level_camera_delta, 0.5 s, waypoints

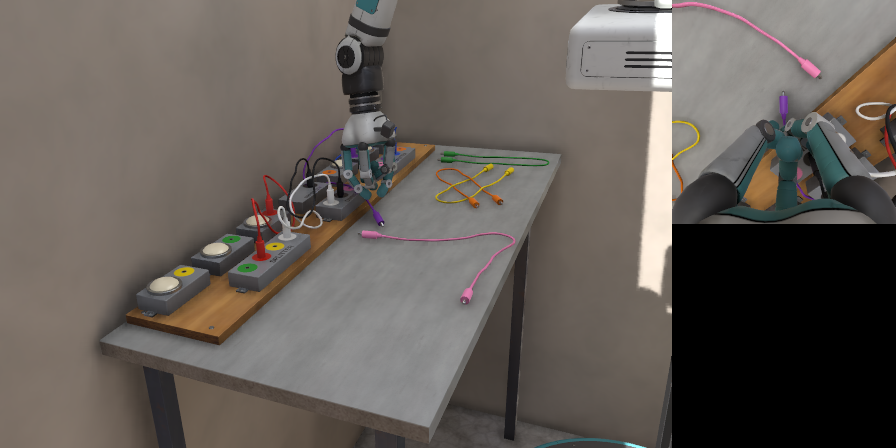R 53 409 1145, 7 98 -20, -82 17 55, 21, tips 0 20 116, -4 5 131, 9 11 147, 15 -15 89, -14 -4 147. Base. Camera 473, -2 38 92, 100 5 0

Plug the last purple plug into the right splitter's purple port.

R499536503495499499503t500504494i489501488m499501499r497499504l500500499
